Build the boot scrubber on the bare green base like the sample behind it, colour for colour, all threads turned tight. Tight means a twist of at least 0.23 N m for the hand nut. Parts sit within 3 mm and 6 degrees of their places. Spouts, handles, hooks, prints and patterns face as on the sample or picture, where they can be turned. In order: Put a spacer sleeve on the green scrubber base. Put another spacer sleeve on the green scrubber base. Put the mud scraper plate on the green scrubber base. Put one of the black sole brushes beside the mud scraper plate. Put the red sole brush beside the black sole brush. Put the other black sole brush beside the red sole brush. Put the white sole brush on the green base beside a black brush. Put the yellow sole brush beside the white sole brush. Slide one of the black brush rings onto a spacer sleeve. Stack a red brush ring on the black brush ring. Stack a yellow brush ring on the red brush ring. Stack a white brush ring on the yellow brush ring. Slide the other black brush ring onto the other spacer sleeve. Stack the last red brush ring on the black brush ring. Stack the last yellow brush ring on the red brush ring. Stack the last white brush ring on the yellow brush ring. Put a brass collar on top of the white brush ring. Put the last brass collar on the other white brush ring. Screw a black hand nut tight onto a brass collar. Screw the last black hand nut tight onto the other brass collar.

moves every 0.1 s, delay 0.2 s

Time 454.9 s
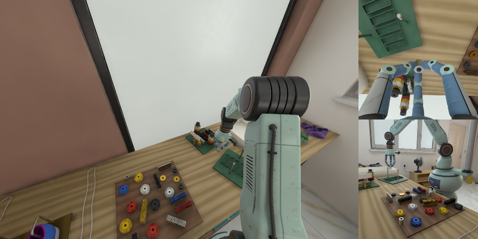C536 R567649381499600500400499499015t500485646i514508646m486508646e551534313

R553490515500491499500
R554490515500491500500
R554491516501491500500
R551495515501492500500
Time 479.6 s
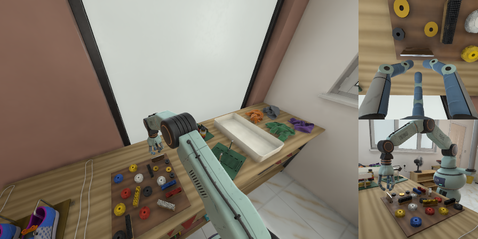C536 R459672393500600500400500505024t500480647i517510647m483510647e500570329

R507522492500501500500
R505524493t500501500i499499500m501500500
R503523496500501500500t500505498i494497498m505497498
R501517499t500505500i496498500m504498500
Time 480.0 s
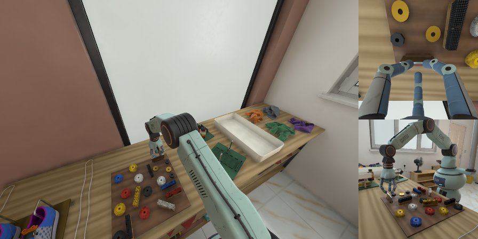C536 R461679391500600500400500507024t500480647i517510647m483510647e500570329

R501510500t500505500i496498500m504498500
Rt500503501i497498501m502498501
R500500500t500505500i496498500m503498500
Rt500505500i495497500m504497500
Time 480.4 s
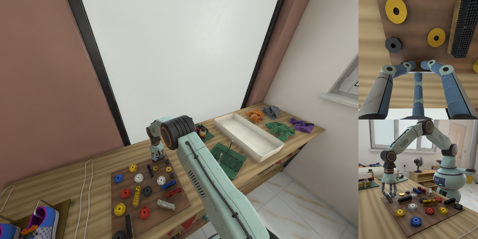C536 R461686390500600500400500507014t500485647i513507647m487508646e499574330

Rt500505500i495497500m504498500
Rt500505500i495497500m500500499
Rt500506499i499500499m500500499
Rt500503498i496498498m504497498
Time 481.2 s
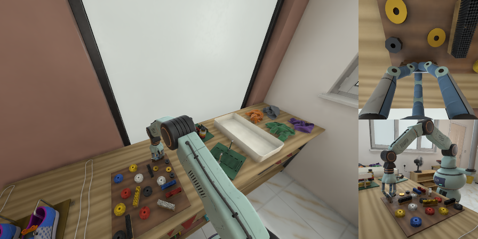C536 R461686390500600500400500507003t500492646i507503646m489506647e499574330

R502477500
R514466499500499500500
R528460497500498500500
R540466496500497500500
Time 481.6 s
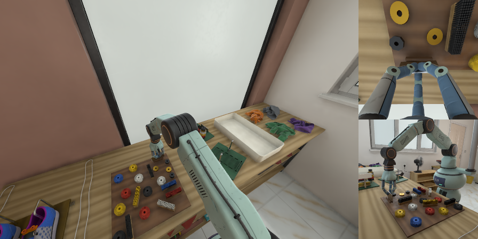C536 R462679390500600500400500507002t500492646i506503646m490506647e500571329

R548475495500496500500
R552482495499496500500
R554485495499496500500
R554488495500497500500
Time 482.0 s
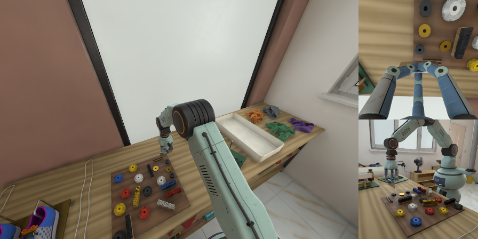C536 R481666388500600501400500502002t500492646i506503646m490506647e510555325

R555488494500496499500
R554488494499496499500
R555488495499496499500
R555489495500496500500
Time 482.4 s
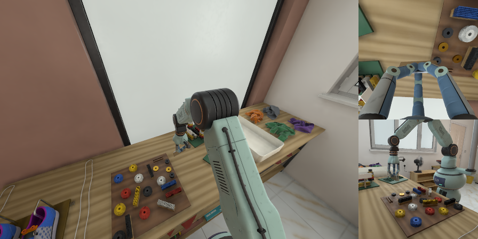C536 R505661386500600500400500496002t500492646i506503646m490506647e523545322

R555488494500496500500
R554488494500496499500m512492493
R554489495500497499500
R554489495500497499500
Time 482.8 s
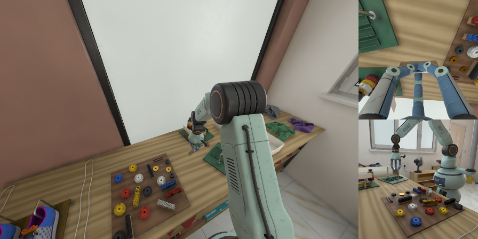C536 R529656383499600500400499490002t500492646i506503646m490506647e534539318

R555488495499496500500t500508496
R555488495499496500500
R554489495500496499500
R553489495500496499500
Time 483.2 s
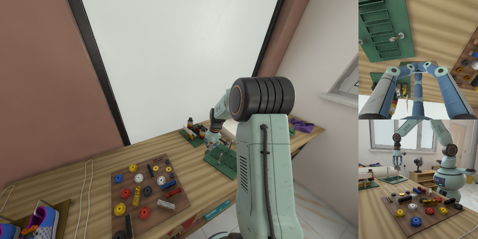C536 R553651381499600500401499485002t500492646i506503646m489506647e545535314

R554488495500496500500
R556490495500496500500
R555494494500496499500
R554503494500496499500
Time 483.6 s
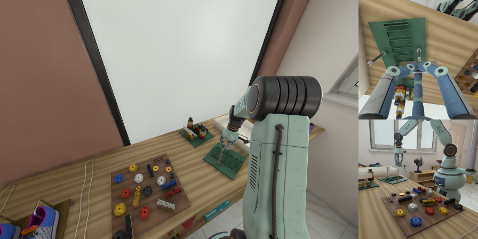C536 R577646379499600500402499479002t500492646i506503646m489506647e555534312

R551514495500497499500
R540530496500498500500
R529543497500498500500
R517550499
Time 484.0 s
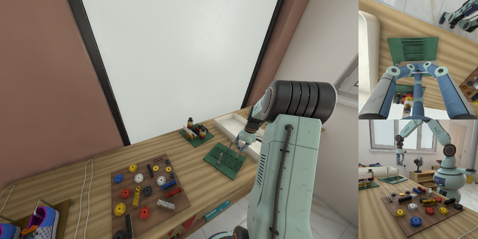C536 R600650376500600500403500474002t500492646i506503646m489506647e565537313

R507550499
R501538499
R500525500
R500511500
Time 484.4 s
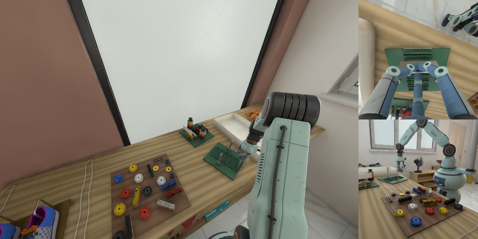C536 R606671375499600499404499472002t500492646i506503646m489506647e574547321

R499503499
hold
hold
hold
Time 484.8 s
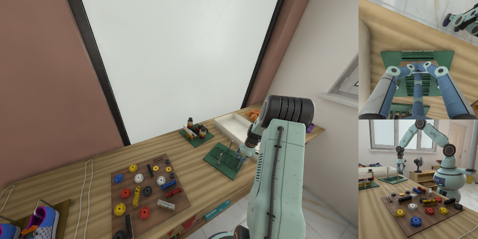C536 R606675375500600500404500472002t500492646i506503646m489506647e575551324

R500506499505501496500
R500511498508502493500
R499510498506502495500
R499507500
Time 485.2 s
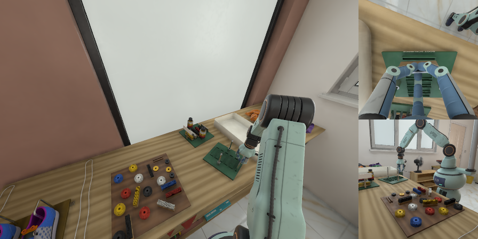C536 R606677375504600504404505473002t500492646i506503646m489506647e575550324

R499505501
R498504501
R497504499
R499504497
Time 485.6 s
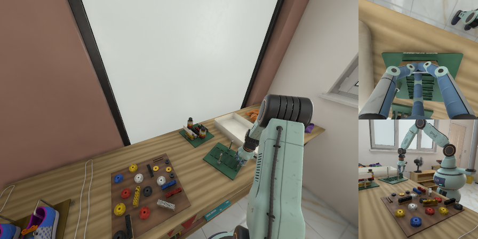C536 R606680375506599508404508475002t500492646i506503646m489506647e574550324

R502504498499500503500m512493493
R503506500498500506500
R503507502497500508500
R503507501497500507500
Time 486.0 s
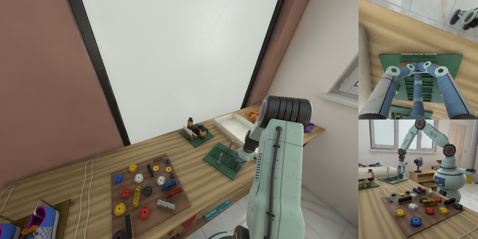C536 R606682375504600507403505475002t500492646i506502646m489506647e575552325

R502504501499500504500
R500501500500500502500
R500499500
hold
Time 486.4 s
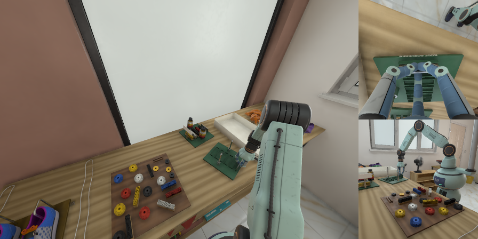C536 R607685375496600504403497475002t500492646i506502646m489506647e579556326

R500500500t500506497i492496496m509495495
Rt500502499i497499499m503498499
R500499500t500499500i501501500m499500500
R500498500t500497500i503502500m497501500
R500496500t500495500i504503500m496502500
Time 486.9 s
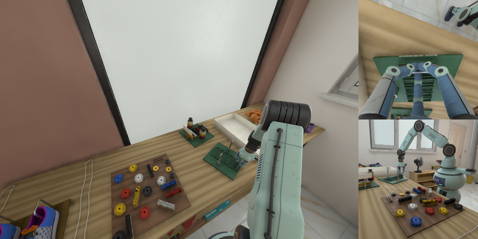C536 R607685375495600504403496475002t500492646i507503646m489506647e579556326

R500488500t500492500i507505500m494504499
R500477500i507505500m496503499
R498464500500499500500m499501499
R493454500500498500500
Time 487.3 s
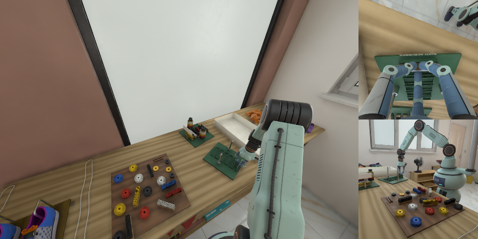C536 R607682375495600504403496475012t500487646i511505646m485508647e579555325

R484451499500496500500
R474454498500494500500t500493500i506504500m495503500
R463465497499492499500t500488500i510506500m491505500
R454475497499489499500
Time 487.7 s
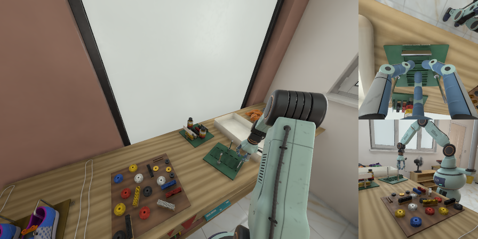C536 R603664375495600504404497472020t500483646i516509646m484509646e573543318

R450488497500488500500
R447497497500487500500
R445502496500487500500
R445503496500487500500
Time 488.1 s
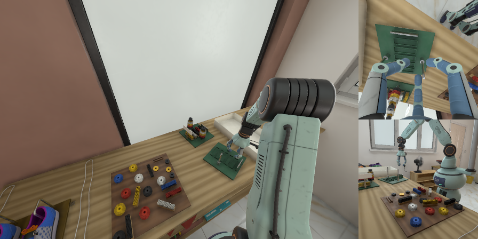C536 R585653374496600504409498458041t500471646i525514646m476514646e561534311

R446504496500487500500
R446504496500487499500
R445505495500487499500
R446504496500487500500
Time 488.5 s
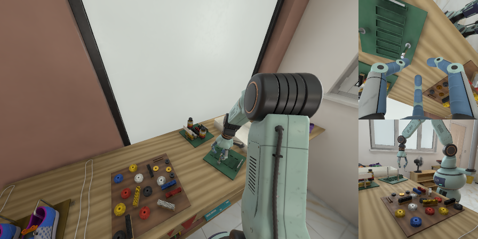C536 R561654372497600503419499441043t500471646i526515646m475514646e550531309

R446504496499487500500
R446504496500487500500
R445504496500487500500
R446504496500488500500
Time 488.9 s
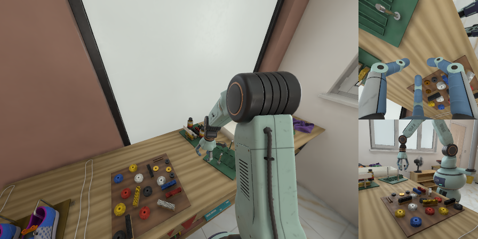C536 R537656370498600502433500426043t500471646i526515646m475514646e540531309

R447504496500488500500
R447504496499487501500
R446504497499487501500
R445505496500487500500
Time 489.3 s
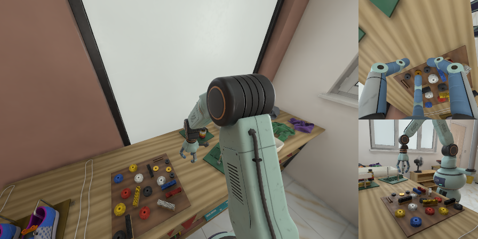C536 R513658368499600502448501415043t500471646i526515646m475514646e529533309

R445504496500487500500
R447504496500487500500
R446505496500487500500
R446506496500487500500
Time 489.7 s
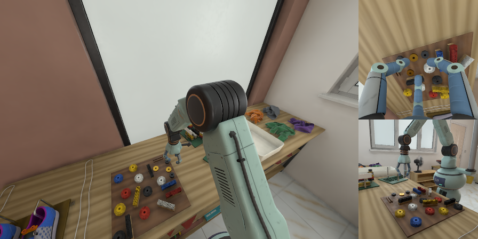C536 R490659367499600501466501406043t500471646i526515646m475514646e518537310

R446508496499487500500
R448511496499488501500
R452518496500489501500
R461523497500491500500
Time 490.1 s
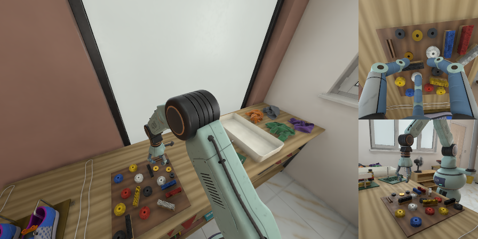C536 R466662365501600500485500401043t500471646i526515646m475514646e506544312

R477524498500494500500
R491520500
R499511500
hold
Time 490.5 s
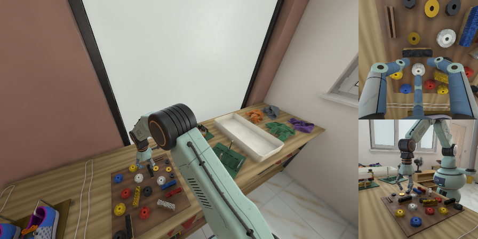C536 R449671363501600500499500400043t500471646i526515646m475514646e495555314

hold
hold
hold
R504507502
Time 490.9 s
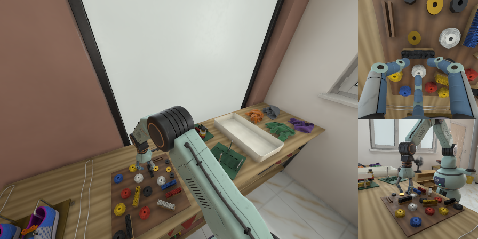C536 R449674364500600500499500400043t500471646i526515646m475514646e494556315

R508514504
R509521504
R508523503t500504500i497498500m504498500
R505520502
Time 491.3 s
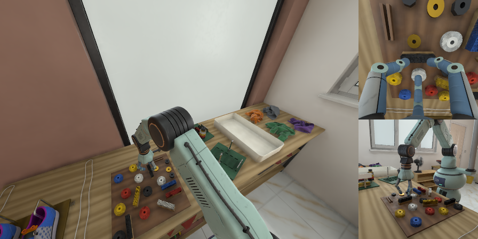C536 R451678365500600500499500400043t500471646i526515646m475514646e494557316

R502516501500501500500t500510500i492495500m508495500
R500509500t500502499i498499499m502499499
R500504500t500505498i493496497m507496497
Rt500506497i491495496m510494495
